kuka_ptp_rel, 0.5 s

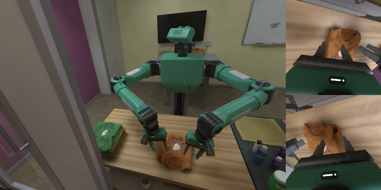R joints 91 24 -95 73 -77 74 -133, 705 -73 871, -1 26 -96, 0 -96 -26, 60. L joints 91 24 -94 72 -78 75 -134, 711 81 878, 0 -26 -96, -1 -96 26, 52. Torso joints 540. Base. Camera 1184 15 1458, -83 -28 -48, -28 96 -7

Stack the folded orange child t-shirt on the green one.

R: PTP_REL {A1 -0.90, A2 -0.79, A3 -2.19, A4 -0.58, A5 0.07, A6 -2.59, A7 -0.41}
L: PTP_REL {A1 -2.02, A2 -0.92, A3 -0.66, A4 -0.81, A5 -1.18, A6 -1.95, A7 -0.14}
SET_torso({t1 -3.7})
